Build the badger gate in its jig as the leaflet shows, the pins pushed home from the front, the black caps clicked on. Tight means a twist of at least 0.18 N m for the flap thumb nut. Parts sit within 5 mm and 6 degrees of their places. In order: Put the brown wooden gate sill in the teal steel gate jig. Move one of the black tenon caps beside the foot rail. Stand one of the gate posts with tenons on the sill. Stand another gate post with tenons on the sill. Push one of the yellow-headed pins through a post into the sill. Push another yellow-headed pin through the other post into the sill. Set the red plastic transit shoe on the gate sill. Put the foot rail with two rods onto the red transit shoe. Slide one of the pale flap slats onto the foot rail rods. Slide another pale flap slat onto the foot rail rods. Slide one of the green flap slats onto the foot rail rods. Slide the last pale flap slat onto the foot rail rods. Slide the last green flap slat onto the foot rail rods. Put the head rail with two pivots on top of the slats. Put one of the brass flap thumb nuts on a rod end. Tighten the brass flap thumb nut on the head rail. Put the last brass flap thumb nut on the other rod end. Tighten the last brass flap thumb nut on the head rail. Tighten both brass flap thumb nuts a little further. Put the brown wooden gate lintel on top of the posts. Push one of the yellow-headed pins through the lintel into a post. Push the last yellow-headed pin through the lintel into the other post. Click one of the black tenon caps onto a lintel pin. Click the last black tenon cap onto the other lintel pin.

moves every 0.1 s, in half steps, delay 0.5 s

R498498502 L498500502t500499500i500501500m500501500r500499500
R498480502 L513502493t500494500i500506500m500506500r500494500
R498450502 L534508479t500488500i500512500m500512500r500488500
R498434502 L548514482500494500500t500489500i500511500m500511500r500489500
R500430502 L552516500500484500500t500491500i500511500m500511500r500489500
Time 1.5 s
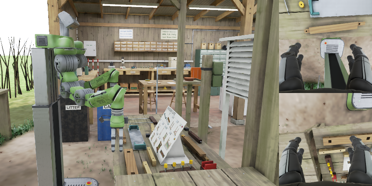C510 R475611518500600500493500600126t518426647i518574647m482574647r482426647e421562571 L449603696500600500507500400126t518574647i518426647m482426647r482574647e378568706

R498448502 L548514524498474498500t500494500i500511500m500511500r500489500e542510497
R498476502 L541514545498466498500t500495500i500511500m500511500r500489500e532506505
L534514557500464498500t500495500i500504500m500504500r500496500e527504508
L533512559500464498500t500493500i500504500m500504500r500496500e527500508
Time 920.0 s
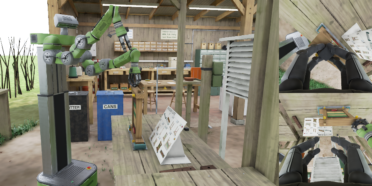C510 R481492633536593507485498599031t518476647i518523647m482524646r482476647e403481654 L491562702501600500578499437003t520509644i518490645m482491645r482513645e428523741

L497486503
hold
hold
L494490503
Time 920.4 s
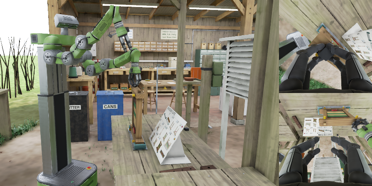C510 R482493633536593507485498599031t518476647i518523647m482524646r482476647e403480654 L491562702500600500578500437003t520509644i518490645m482491645r482513645e428523740

L494494503
L496498504
L497500503
L497500503
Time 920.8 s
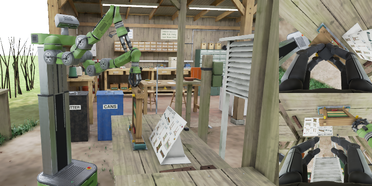C510 R482493633536593507485498599031t518476647i518523647m482524646r482476647e402480654 L492562702499600501578501437003t520509644i518490645m482491645r482512645e428522741

hold
hold
hold
Lt499483491i500527485m500526485r500473486
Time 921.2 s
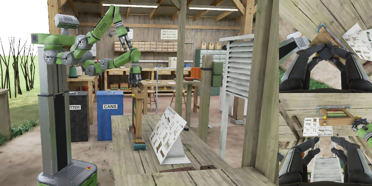C510 R482492633536593507485498599031t518476647i518523647m482524646r482476647e402480654 L491562702500600500578500437003t520509644i518490645m482491645r482513645e428522741

Lt500501500i500501500m500501500r500499500
Li500499500m500499500r500501500
Lt500501500i500499500m500499500r500501500
Lt500501499i500499499m500499499r500501499
Lt500502500i500498500m500498500r500502500
Lt499510500i500489500m500489500r500509500
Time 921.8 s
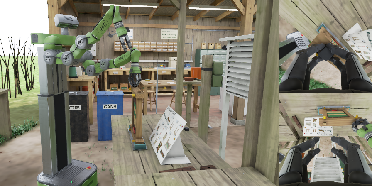C510 R482493633536593507485498599031t518476647i518523647m482524646r482476647e402480654 L491562702500600500578500437004t520510645i518490646m482490645r482513645e428522741

Lt498514501i500485500m500485500r500512500
Lt498510501i500488500m500488500r500509500
Lt499504501i500495501m500495501r500503501
L497488503i500500501
L496472501m500501501
L497450503i500501500
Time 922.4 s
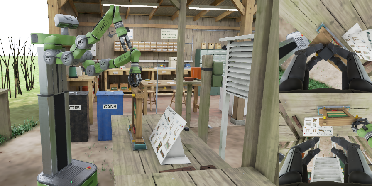C510 R482493633536593507485498599031t518476647i518523647m482524646r482476647e402480654 L491562702500600500578500437015t520516645i518485646m482485646r482518646e428523741

L498428507500498500500
L506440530500494500500
L517484566500490500500
L524518592501488501500
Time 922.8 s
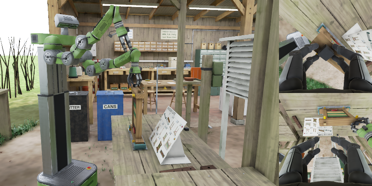C510 R482493633536593507485498599031t518476647i518523647m482524646r482476647e402480654 L491562702500600500578500437035t519525646i518474647m482474646r482526646e428522741

L525530604501486501500
L522530607500484500500
L517530607500484500500
L514526607500484500500
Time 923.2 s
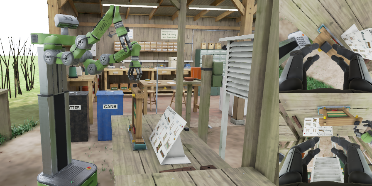C510 R481493633536593507485498599031t518476647i518523647m482524646r482476647e402480654 L492550704500600501579500439034t519525646i518475647m482475647r482525647e429512742

L513524605500484500500
L511524607501484501500
L511524607503486500500
L512526608501486499500
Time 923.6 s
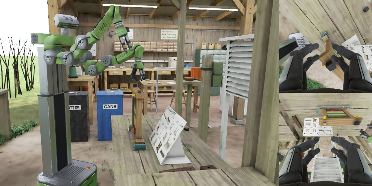C510 R482493633536593507485498599031t518476647i518523647m482524646r482476647e402480654 L498555725499600500585501448034t519525646i518475647m482475647r482525647e430517752

L512526608501484499500
L511524609501484499500
L511522607500484500500
L509522598500486500500
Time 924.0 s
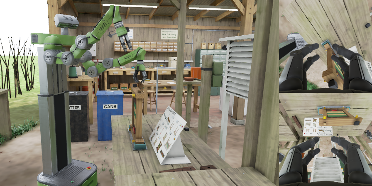C510 R481492633536593507485498599031t518476647i518523647m482524646r482476647e402480654 L502561748499600500591501458034t519525646i518475647m482475647r482525647e430522764

L506518584501488499500
L505510558501492499500
L500502524501496499500
hold
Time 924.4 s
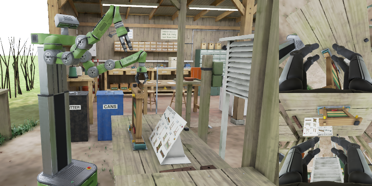C510 R482493633536593507485498599031t518476647i518523647m482524646r482476647e402480654 L506567772500600500595501469034t519525646i518475647m482475647r482525647e432526774

hold
hold
hold
L496498498
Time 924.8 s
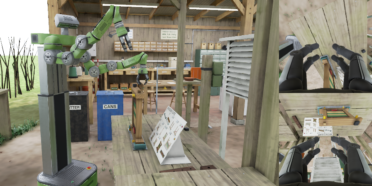C510 R482493633536593507485498599031t518476647i518523647m482524646r482476647e402480654 L508571790499600500597501478034t519525646i518475647m482475647r482525647e434528783

L494498497
hold
hold
hold
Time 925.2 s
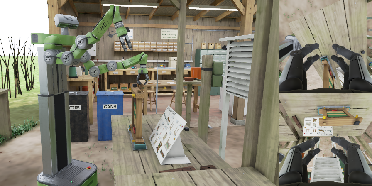C510 R482493633536593507485498599031t518476647i518523647m482524646r482476647e402480654 L508571791500600501598501478034t519525646i518475647m482475647r482525647e434529783

B501500500
B506500498
B513501496
B519502493
B525502491
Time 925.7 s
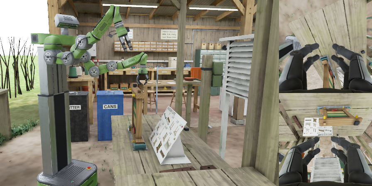C510 R482493633536593507485498599031t518476647i518523647m482524646r482476647e402480654 L508571791500600501598500478034t519525646i518475647m482475647r482525647e434529783

B531503489
B536503488
B540503487
B543503485
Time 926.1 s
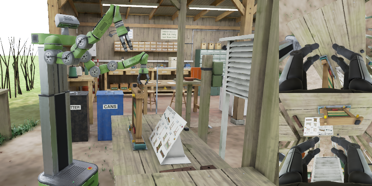C510 R483492631536593507485498599031t518476647i518523647m482524646r482476647e405480653 L511570788500600500597500477034t519525646i518475647m482475647r482525647e437529781

B546504484
B548504483
B549504483
L499500499 B549504483
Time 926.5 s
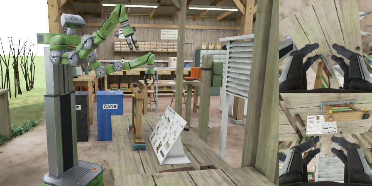C510 R494493622536593506489498599031t518476647i518523647m482524646r482476647e414481647 L527571778500600501597501474034t519525646i518475647m482475647r482525647e451529774

B549504484
B547504484
B544504485
B541503486
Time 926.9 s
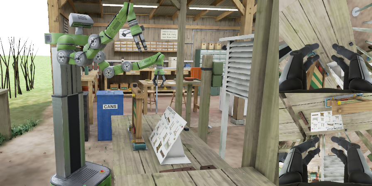C510 R508492608536593504494498600031t518476647i518523647m482524646r482476647e429480637 L549571762500600501595500469034t519525646i518475647m482475647r482525647e471529763

B537503487
B532503488
B527502490
B521501493
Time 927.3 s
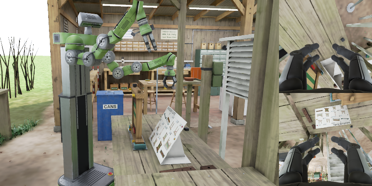C510 R522493593536593502499498600031t518476647i518523647m482524646r482476647e444480626 L570571745500600501594501465034t519525646i518475647m482475647r482525647e493529750

B515501495
B508501497
hold
hold
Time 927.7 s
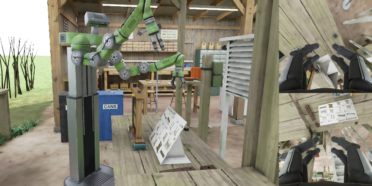C510 R531493582536593501503498600031t518476647i518523647m482524646r482476647e455480617 L585571732500600501592501461034t519525646i518475647m482475647r482525647e509529739

hold
hold
hold
hold
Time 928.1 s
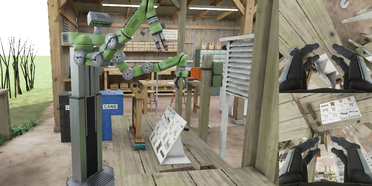C510 R535493577536593500504498600031t518476647i518523647m482524646r482476647e460480613 L591571726500600501592501460034t519525646i518475647m482475647r482525647e515529734

hold
hold
hold
hold
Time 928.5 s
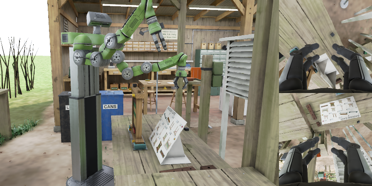C510 R533492578536593500504498600031t518476647i518523647m482524646r482476647e460480613 L590571727500600501592500460034t519525646i518475647m482475647r482525647e516529734

R494500501
R497506500e504508498 L498504499e504506498
R497516500e504516498 L498514499e504514498
R496524499e504524498 L498522499e504524498
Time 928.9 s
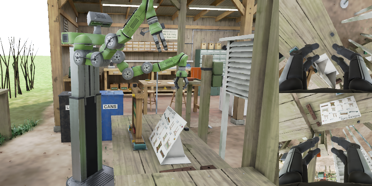C510 R534493577536593500504498600031t518476647i518523647m482524646r482476647e460480613 L590571727500600501592501460034t519525646i518475647m482475647r482525647e516529734

R494528501e502530497 L496528499e504530498
R494536501e503538500 L496534499e503538500
R493544502e504546498 L494542501e504544498
R494552501e504554498 L497550500e504550498
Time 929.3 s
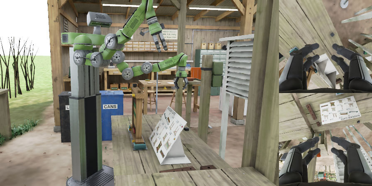C510 R534493578536593500504498600031t518476647i518523647m482524646r482476647e460481613 L590572727500600501592500460034t519525646i518475647m482475647r482525647e516529734

R494554501e504556498 L497552500e504552498
R497550500e504552498 L497548500e504548498
R497540500e504540498 L497538500e504540498
R494536501e503538500 L497534500e504538498
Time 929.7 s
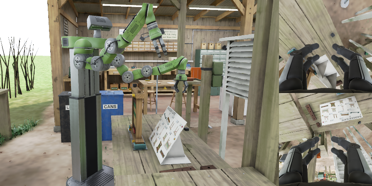C510 R534501578536593500504498600031t518476647i518523647m482524646r482476647e460488613 L590580727500600501592501460034t519525646i518475647m482475647r482525647e516536734

R493536502e501538498 L496534499e504538498
R494540501e504542498 L496538499e504540498
R494538501e504540498 L497538500e504538498
R496538499e504540498 L497536500e504538498
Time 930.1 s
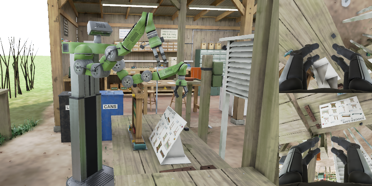C510 R534513578536593500504498600031t518476647i518523647m482524646r482476647e460499613 L590591727500600501592501460034t519525646i518475647m482475647r482525647e516547734

R496536499e504538498 L497534500e504538498
R494536501e504538498 L497536500e504538498
R496536502e503538500 L497536500e504538498
R496538502e503538500 L497536500e504538498
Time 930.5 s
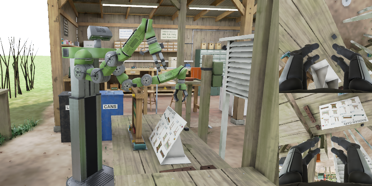C510 R534521578536593500504498600031t518476647i518523647m482524646r482476647e460508613 L590599727500600501592501460034t519525646i518475647m482475647r482525647e516556733

R494538501e504538498 L497534500e504538498
R494536501e504538498 L496534499e504538498
R496536499e504538498 L496534499e503536500
R497536500e504538498 L497536500e503536500
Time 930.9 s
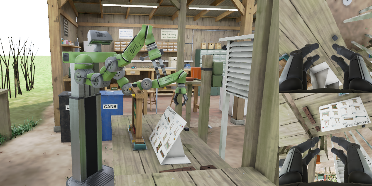C510 R534529578536593500504498600031t518476647i518523647m482524646r482476647e460516613 L590608727500600501592501460034t519525646i518475647m482475647r482525647e516564734

R496534502e504536498 L497534500e504536498
R496534502e503536500 L497534500e504536498
R494534501e501536498 L497532500e504534498
R494536501e502538497 L497534500e504534498
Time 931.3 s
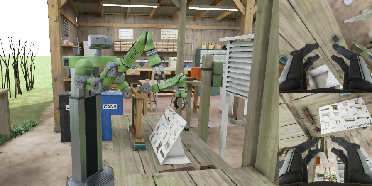C510 R534538578536593500504498600031t518476647i518523647m482524646r482476647e460525613 L590616727500600501592501460034t519525646i518475647m482475647r482525647e516572734

R496534499e504536498 L496532499e504534498
R497530500e504532498 L496530499e504534498
R496530502e503532500 L498530499e504532498
R494532501e503534500 L497532500e504532498
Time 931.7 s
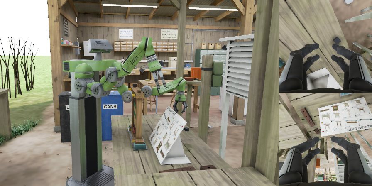C510 R534546578536593500504498600031t518476647i518523647m482524646r482476647e460533613 L590624727500600501592501460034t519525646i518475647m482475647r482525647e516580734

R496532499e502534497 L497530500e503532500
R496530499e504532498 L497528500e503530500
R496528502e503530500 L497526500e504530498
R496530502e503530500 L497528500e504530498
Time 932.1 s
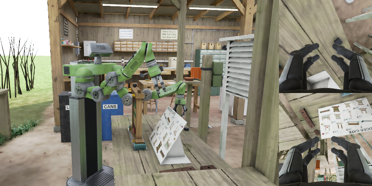C510 R534553578536593500504498600031t518476647i518523647m482524646r482476647e460540613 L590631727500600501592501460034t519525646i518475647m482475647r482525647e516588734

R497528500e501530498 L497526500e504530498
R496522499e501526498 L497522500e504526498
R494514501e501518498 L498514499e504518498
hold
